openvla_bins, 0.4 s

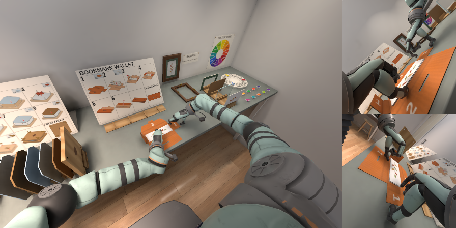R 28 62 737, -26 70 67, -95 -6 -31, 35, tips 12 7 93, 13 72 94, 5 37 62. L -67 118 658, -12 18 98, 6 98 -17, 0, tips 13 -20 102, 16 -27 66, 5 -30 61. Base. Camera 578, 6 -70 -72

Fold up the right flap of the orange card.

125 129 132 128 128 128 110 128 128 128 128 128 128 128 128 128 128 128 128 128 128 128 7 128 128 128 128 128 128 128 128 128 128 128 128
